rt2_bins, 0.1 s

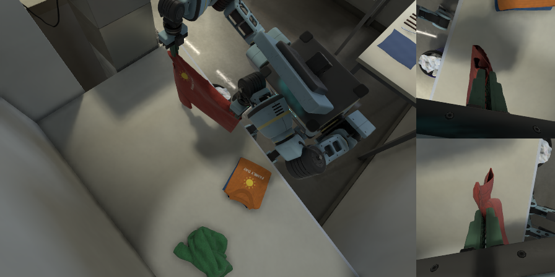R 490 -427 355, 0 0 -100, -98 -20 0, 4. L 405 -57 303, 0 -1 -100, 98 21 0, 4. Base. Camera 817 219 1117, -28 -29 -92, -83 55 8

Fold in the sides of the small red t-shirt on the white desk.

0 134 129 122 128 128 128 255 134 129 126 128 128 128 255 128 128 128
